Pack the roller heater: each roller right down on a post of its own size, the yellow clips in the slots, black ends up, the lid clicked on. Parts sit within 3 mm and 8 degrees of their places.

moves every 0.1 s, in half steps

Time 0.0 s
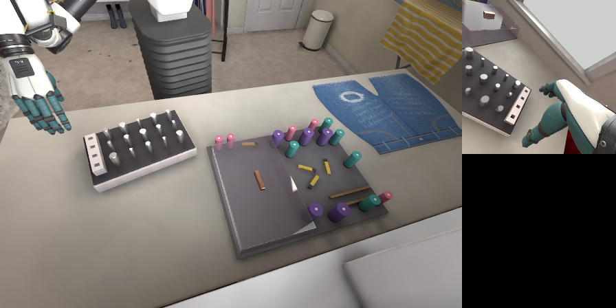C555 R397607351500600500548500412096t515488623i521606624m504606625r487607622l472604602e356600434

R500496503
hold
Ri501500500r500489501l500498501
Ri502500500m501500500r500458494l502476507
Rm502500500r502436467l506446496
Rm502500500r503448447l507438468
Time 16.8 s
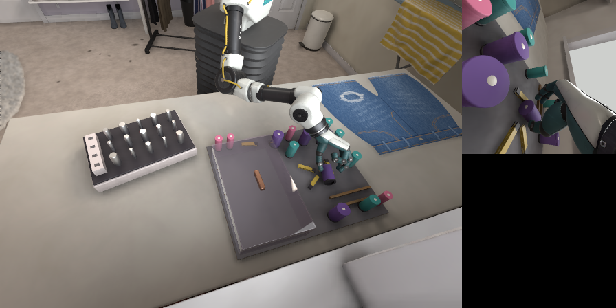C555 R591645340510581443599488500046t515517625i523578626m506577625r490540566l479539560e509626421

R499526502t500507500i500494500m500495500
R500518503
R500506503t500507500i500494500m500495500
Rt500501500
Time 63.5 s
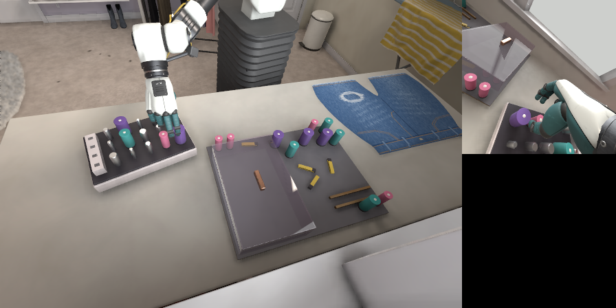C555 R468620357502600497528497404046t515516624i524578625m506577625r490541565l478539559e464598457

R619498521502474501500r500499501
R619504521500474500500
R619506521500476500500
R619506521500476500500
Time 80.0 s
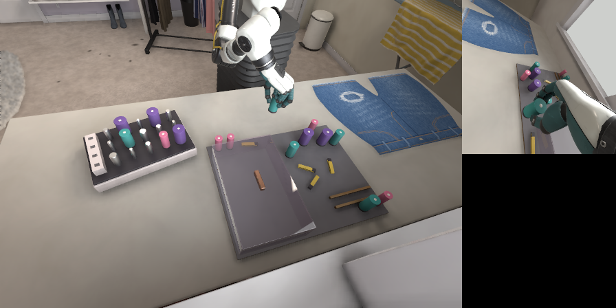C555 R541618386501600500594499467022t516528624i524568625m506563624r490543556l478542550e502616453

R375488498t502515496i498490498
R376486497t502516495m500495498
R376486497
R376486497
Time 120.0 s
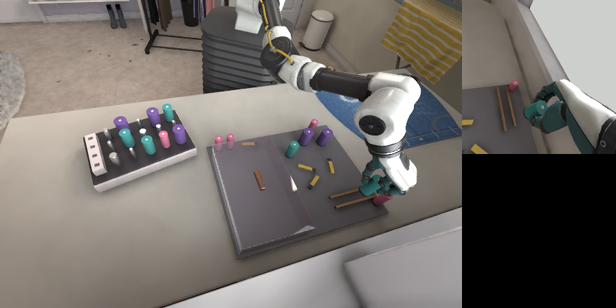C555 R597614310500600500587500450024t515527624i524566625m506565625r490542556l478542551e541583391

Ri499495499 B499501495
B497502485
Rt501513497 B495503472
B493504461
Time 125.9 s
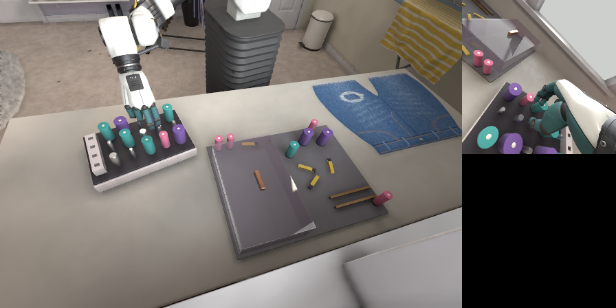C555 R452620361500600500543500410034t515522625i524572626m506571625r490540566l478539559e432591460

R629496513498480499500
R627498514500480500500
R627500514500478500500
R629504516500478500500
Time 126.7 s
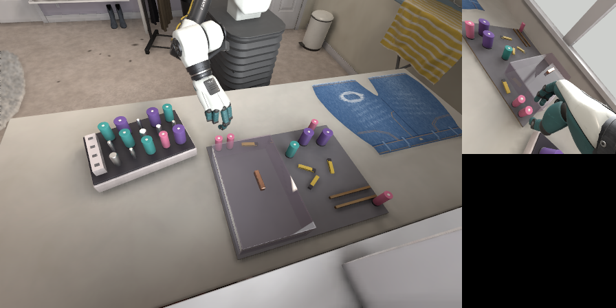C555 R500622366500600500566500425034t515522624i524572626m506571625r490540566l478539559e463613450

R626506521500480500500
R625506523500478500500
R625506523500478500500
R627508527500478500500
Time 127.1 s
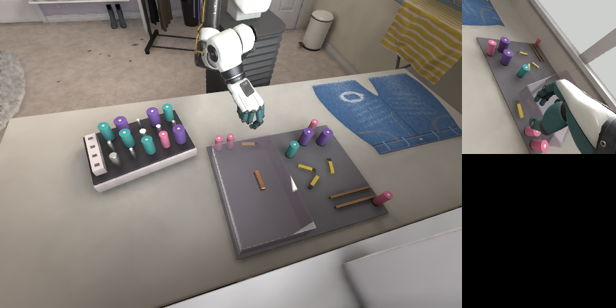C555 R524624370500600500576500435034t515522624i524572626m506571625r490540566l478539559e486618449

R627508527500480500500
R626506529500480500500
R624506530500478500500
R625506533498478499500
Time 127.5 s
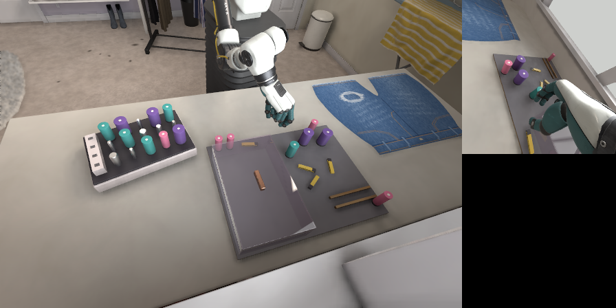C555 R548626375500600500584500446034t515522624i524572626m506571625r490540566l478539559e507619451

R626508534498478499500
R625506536500478500500
R623508537500478500500
R618510538500478500500
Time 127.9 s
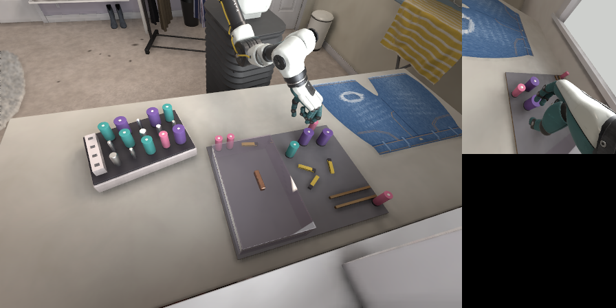C555 R572628381500600501591500458034t515522624i524572626m506571625r490540566l478539559e525615456

R608516537498480499500
R585518530498484499500
R553522521500490500500
R525514511
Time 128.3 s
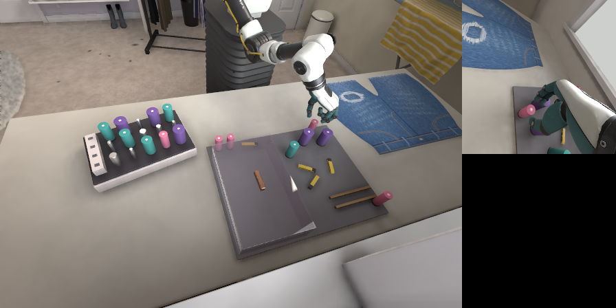C555 R586632386500600500594500467034t515522624i524572626m506571625r490540566l478539559e535612460

hold
hold
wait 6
R500498500
hold
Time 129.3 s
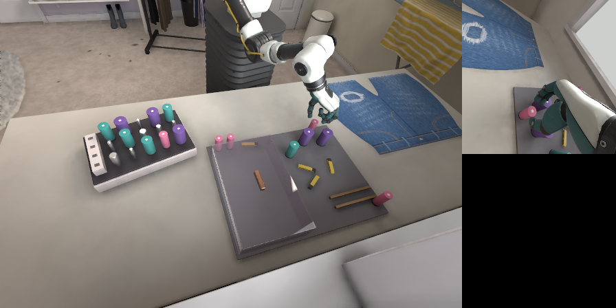C555 R587633386500600501595500467034t515522624i524572626m506571625r490540566l478539559e536612460

hold
hold
R500518503
R500542503
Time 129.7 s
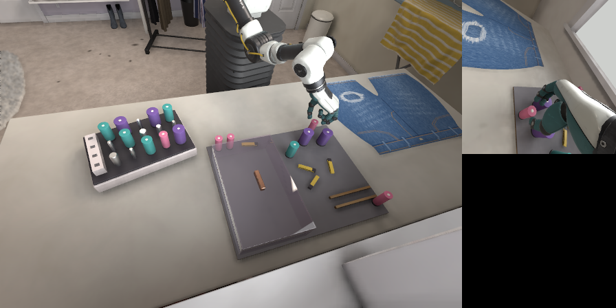C555 R587635386500600501595500467034t515522624i524572626m506571625r490540566l478539559e535612460

R500556503
R500546503t500506500i500494500m500494500
R500528503t500510500m500490500
R500512503t500505500i500494500m500495500
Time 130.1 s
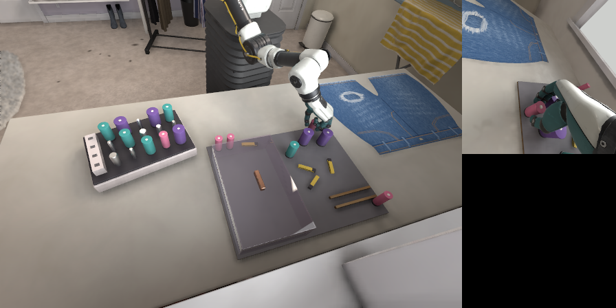C555 R587644386500600501595500467022t515529625i524567626m506564625r490540566l478539559e534615462

Rt500505500i500494500m500495500
Rt500505499i499496499m500497499
Rt502519494i499491497m500491496r500500498l501500498
Rt503529488i498487495m500488494r500500497
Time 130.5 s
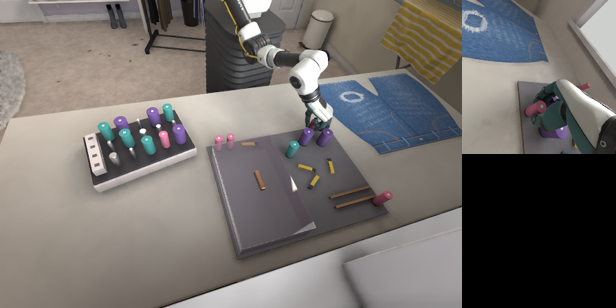C555 R587644386500600501595500467017t515531624i524565625m506561624r490540565l479539558e534615462

Rt503526489l501500497
R497484503t502516495i498490497m500494498r500500497
R492460501t501513496i498490497r500500497l501500497
R471436494497502500500r500500497
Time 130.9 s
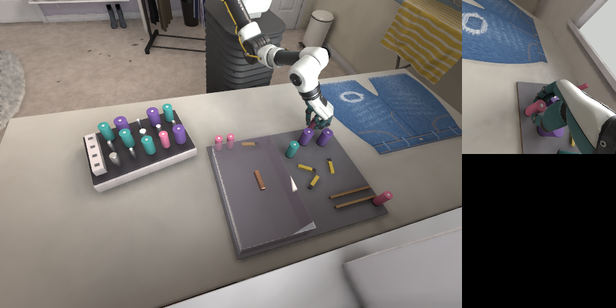C555 R586640386500600500595500467016t515532624i524565625m506561625r490540561l479539555e534615461

R442422485498504499500t502513496i498491498m499495498r500500497l500500498
R412432480500506500500t502512496i499492498r500500497l500500498
R390452474500506500500t502513496l500500498
R382470475502508501500t501515495i499490496m500494497r500501498l500501498
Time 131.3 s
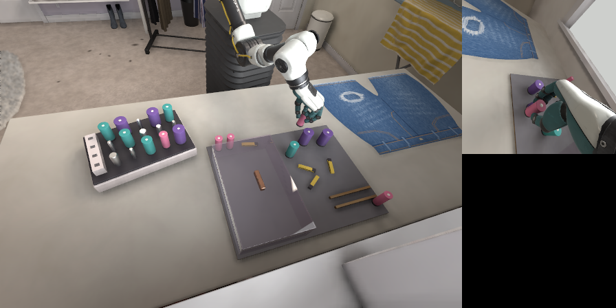C555 R569629382501600500593499464016t515532624i524565626m505561625r491540558l479539553e526615456

R379478475502508501500t501513496i498491497m500495498
R379478478500508500500t501512496m500496498r499501499
R378478480500506500500t502514495i498491497m500495498r499501499l500501499
R378478482500506500500t502515495i499490497
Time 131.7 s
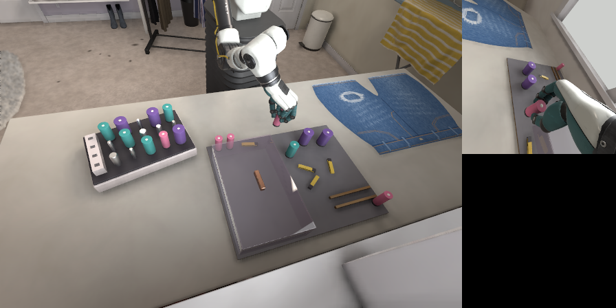C555 R545626377501600500591500459016t515532624i524565625m506561624r490541557l479541551e508618451

R378478482500508500500t502517495i499489497m500494498r500501499l500501499
R377480484500508500500t502518494i498488497m500493498r500501499
R377480487500508500500
R379478488500508500500m500493497r500502499
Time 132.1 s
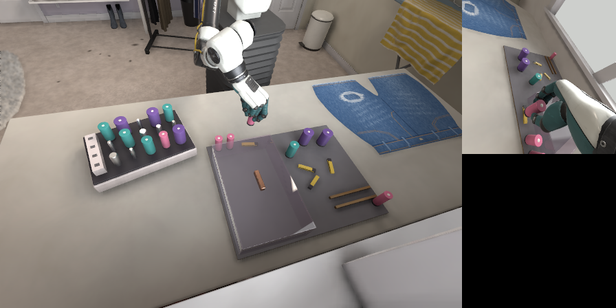C555 R522622374501600500589499455016t515532624i524565626m506560625r490542556l478541551e485617448

R377478490502508501500t501516494m500494497
R376476491502508501500t501515495i499489496
R376478494500508500500i499489497m500495498
R378478495500508500500t501515496
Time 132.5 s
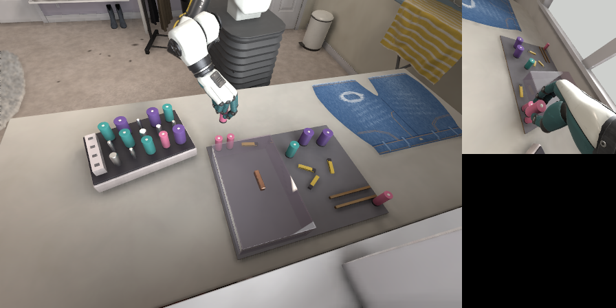C555 R498619372500600500587500450016t515532624i524565625m506560624r490543556l478541551e462610449

R375478496500508500500i498490497
R378478495500508500500
R376478497500508500500
R377478500500508500500t502514496i498491498m500496499
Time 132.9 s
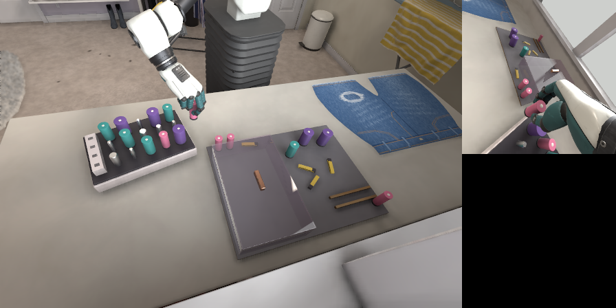C555 R474615371500600501584500446016t515531624i524565625m506560625r490543556l478541551e442598454

R375478501499508502500t502513496
R377478502499508502500i499492497m500497498
R378480504500508500500t502511496m500497498
R380484505500510500500t501510497
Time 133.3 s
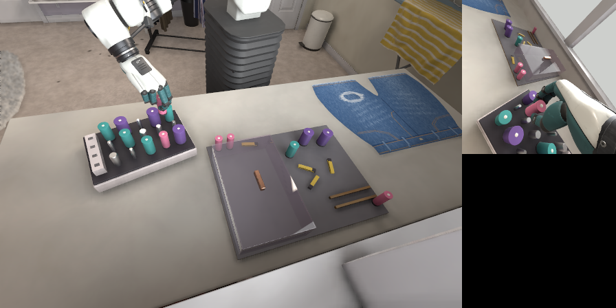C555 R451612371500600500581500441016t515531624i524565625m506561624r490543556l478541551e430585459

R380492505500510500500t501511497
R400504506499508502500t502516495i498490497m500495498
R428514507t502518494i498489497m500494498
R461514506499502502500t502519494i498488497
